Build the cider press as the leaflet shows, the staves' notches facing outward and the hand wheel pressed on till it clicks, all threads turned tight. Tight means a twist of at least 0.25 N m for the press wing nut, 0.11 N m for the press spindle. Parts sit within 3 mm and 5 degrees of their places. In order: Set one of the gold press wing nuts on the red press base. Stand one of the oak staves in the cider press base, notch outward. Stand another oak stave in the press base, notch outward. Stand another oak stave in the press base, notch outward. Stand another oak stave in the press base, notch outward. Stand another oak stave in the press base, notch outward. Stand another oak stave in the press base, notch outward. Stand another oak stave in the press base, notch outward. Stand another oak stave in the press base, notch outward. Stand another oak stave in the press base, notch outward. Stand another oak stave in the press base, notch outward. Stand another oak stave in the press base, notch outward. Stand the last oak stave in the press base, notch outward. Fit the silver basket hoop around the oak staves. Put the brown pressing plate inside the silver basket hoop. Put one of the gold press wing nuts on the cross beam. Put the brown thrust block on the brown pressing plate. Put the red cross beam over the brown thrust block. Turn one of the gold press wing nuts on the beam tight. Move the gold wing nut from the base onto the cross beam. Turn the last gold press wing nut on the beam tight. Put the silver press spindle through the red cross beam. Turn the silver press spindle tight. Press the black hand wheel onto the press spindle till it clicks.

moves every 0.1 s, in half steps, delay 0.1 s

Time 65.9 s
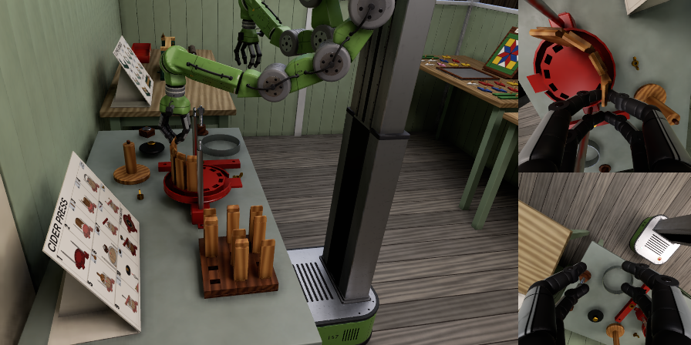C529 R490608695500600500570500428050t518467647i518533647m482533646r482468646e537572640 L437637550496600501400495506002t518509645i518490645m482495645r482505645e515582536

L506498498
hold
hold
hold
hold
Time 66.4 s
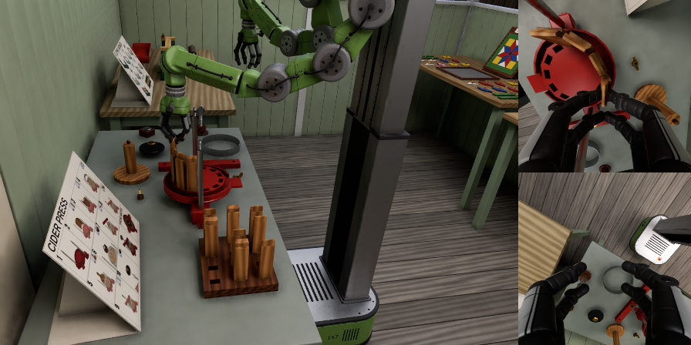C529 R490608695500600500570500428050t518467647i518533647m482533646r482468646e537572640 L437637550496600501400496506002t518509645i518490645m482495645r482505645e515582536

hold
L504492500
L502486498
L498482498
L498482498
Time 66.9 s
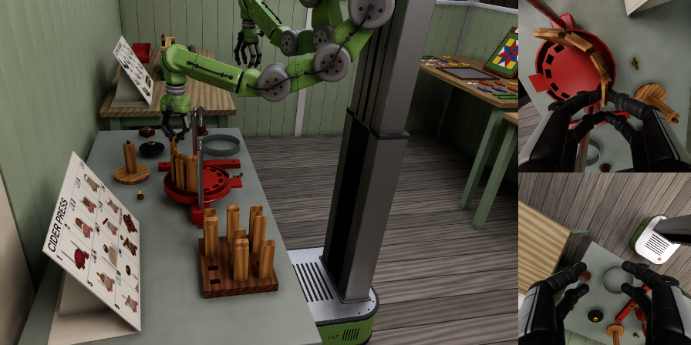C529 R490608695500600500570500428050t518467647i518533647m482533646r482468646e537572640 L437635550496600501400496506002t518509645i518490645m482495645r482505645e516582536

L496486502500498496500
L494492506498498490500
hold
hold
hold
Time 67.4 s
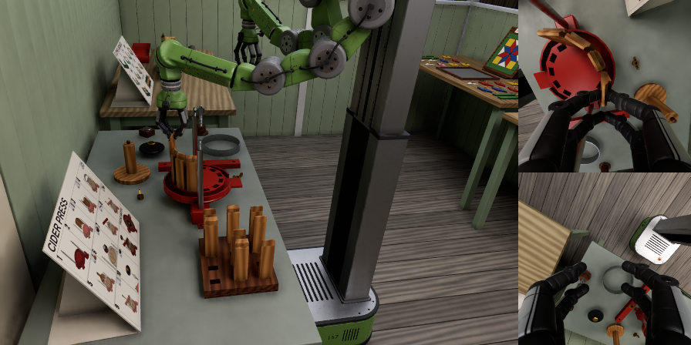C529 R490608695500600500570500428050t518467647i518533647m482533646r482468646e537572640 L436633551500600500400500505002t518509645i518490645m482495645r482505645e511577537

hold
hold
hold
hold
hold
L504502498500500502500
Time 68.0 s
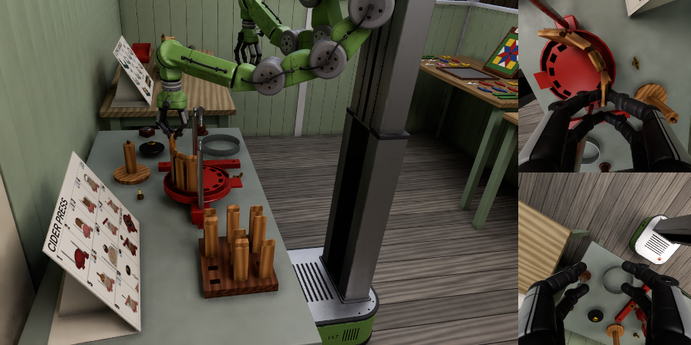C529 R490608695500600500570500428050t518467647i518533647m482533646r482468646e537572640 L436633551500600500400500505002t518509645i518490645m482495645r482505645e511577537

L508506496502500506500
L510508494502500508500
L510508492
L510506492500500506500
L508508494500500506500
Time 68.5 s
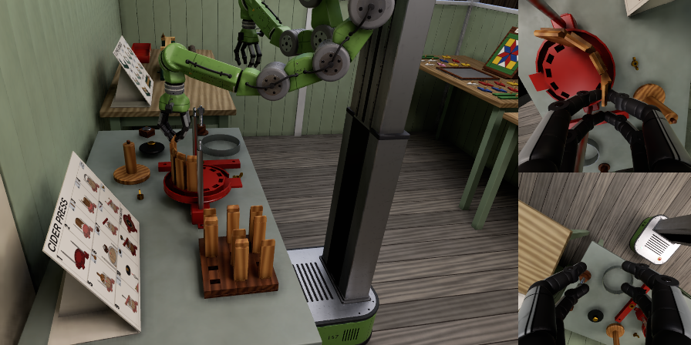C529 R490608695500600500570500428050t518467647i518533647m482533646r482468646e537572640 L437635550496600501400496505002t518509645i518490645m482495645r482505645e515581536

L506508496
L502504498
hold
L502500500
L504502498
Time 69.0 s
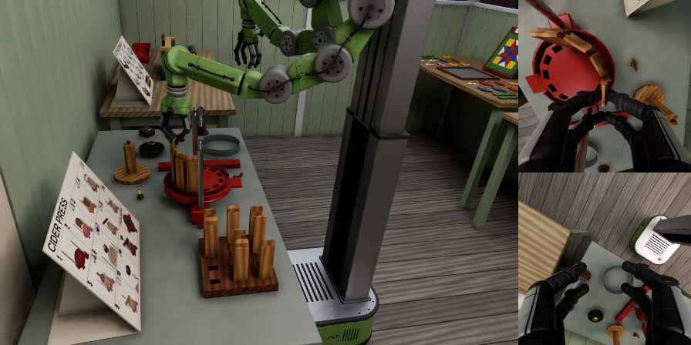C529 R490608695500600500570500428050t518467647i518533647m482533646r482468646e537572640 L437637550494600501400494505002t518509645i518490645m482495645r482505645e517583536

L504502498
L504502498
L502502500
L502504500
L502504498
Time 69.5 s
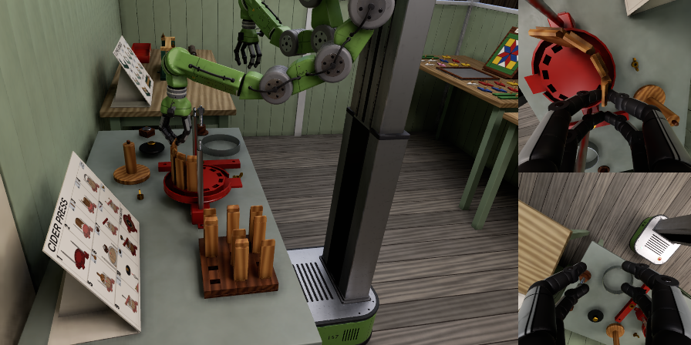C529 R490608695500600500570500428050t518467647i518533647m482533646r482468646e537572640 L437638550494600501400494505002t518509645i518490645m482495645r482505645e517583536

L504506498
L504508498
L504508498
L502508498
L502508498
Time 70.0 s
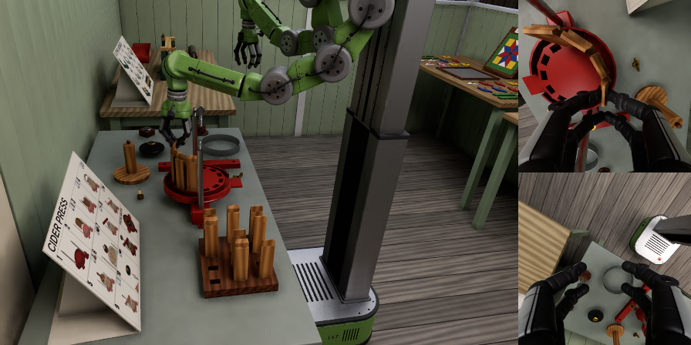C529 R490608695500600500570500428050t518467647i518533647m482533646r482468646e537572640 L437640550494600501400494505002t518509645i518490645m482495645r482505645e517584536

L502508498
L502508500
L502506500
hold
hold
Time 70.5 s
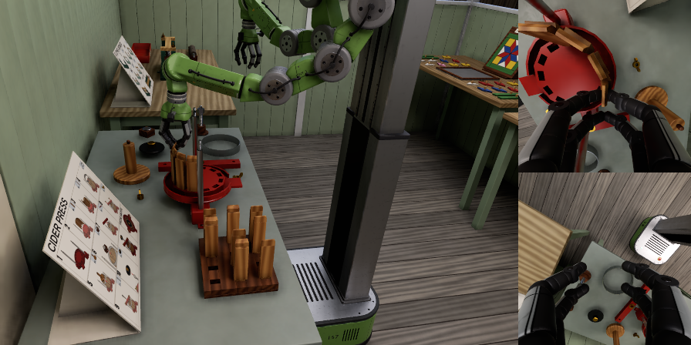C529 R490608695500600500570500428050t518467647i518533647m482533646r482468646e537572640 L437642550494600500400494505002t518509645i518490645m482495645r482505645e517584536

L502498498
hold
hold
hold
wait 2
L504498498t500493497i500512495m500512494r500488494
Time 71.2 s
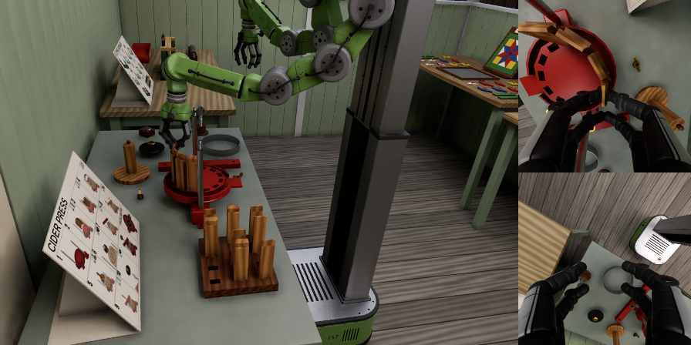C529 R490608695500600500570500428050t518467647i518533647m482533646r482468646e537572640 L437642550494600500400494505003t518509645i518490645m482495645r482505645e517584536

Lt500499500i500501500m500501500r500499500
L504496498t500501500i500499500m500499500r500501500
L504496498t500501500i500499500m500499500r500501500
L502496498t500502499i500499499m500498499r500502499
L502490498t500502499i500498499m500498499
L502470498t500507500i500493500m500490500r500509500
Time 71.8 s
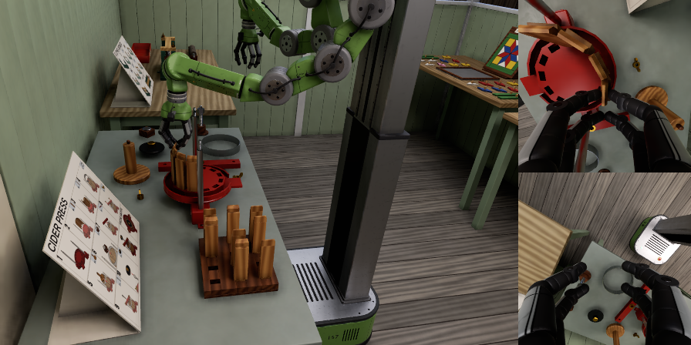C529 R490608695500600500570500428050t518467647i518533647m482533646r482468646e537572640 L437641550494600500400494505008t518512645i518488645m482492645r482508645e517584536

L504448498t500507501i500493501m500490501r500510501
L504442498500502500500t500505502i500495502
L510450494500504500500m500496501r500505501
L529468479500516500500m500498501
L555486460500530498500
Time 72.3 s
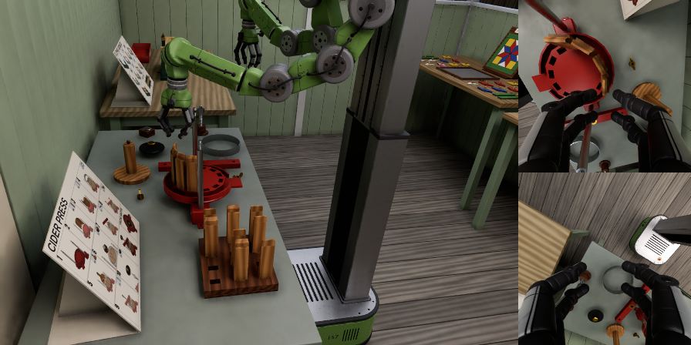C529 R490608695500600500570500428050t518467647i518533647m482533646r482468646e537572640 L438630549493600501401493508022t518519647i518481646m482482646r482518646e517582536

L582502440500548496500
L602510425500560496500m500499500
L614516417498566496500
L611516413498568496500
L605518407498568496500
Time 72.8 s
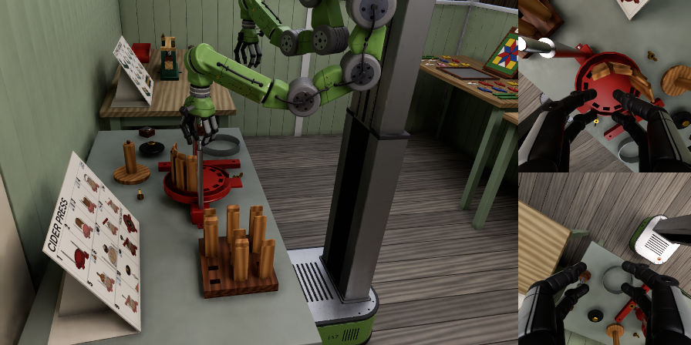C529 R490608695500600500570500428050t518467647i518533647m482533646r482468646e537572640 L461631532495600503414494551022t518519647i518481647m482481647r482519646e536589528

L595520399498568496500
L579524386496566496500
L560528376496562496500
L538532369496554498500
L518534367496546498500
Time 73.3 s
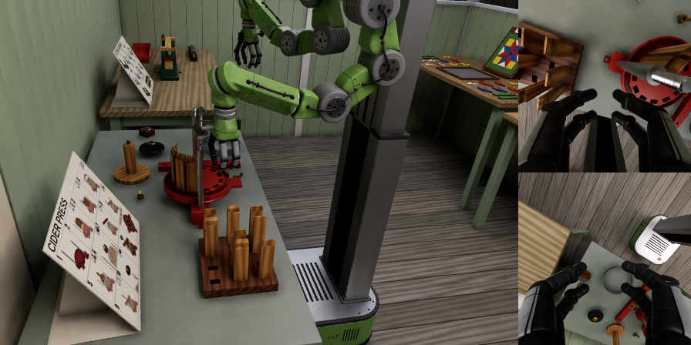C529 R490608695500600500570500428050t518467647i518533647m482533646r482468646e537572640 L481637505499600503455497589022t518519647i518481647m482481647r482519646e554590522

L498532372496536498500
L487532386496526498500
L483534414496516500500
L488536446496510500500
L495542476
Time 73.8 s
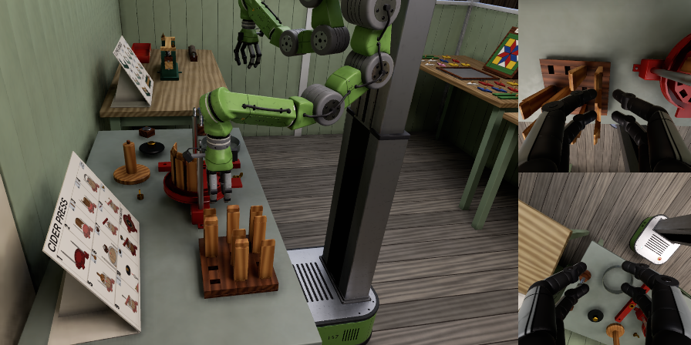C529 R490608695500600500570500428050t518467647i518533647m482533646r482468646e537572640 L479645478501600502478499598022t518519647i518481647m482481647r482519646e547589513

L500550492
L502550500498500502500
L502540500
L502522500
L502510500
